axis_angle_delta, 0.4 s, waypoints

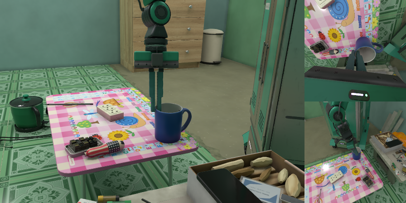R 676 227 392, -9 27 -96, -96 -29 0, 7. Camera 522 986 700, 20 -92 -35, -97 -22 3

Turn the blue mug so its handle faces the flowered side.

position: 0.0 0.0 0.0; rotation: 0.08 0.94 0.33 0.1; gripper: 4.8
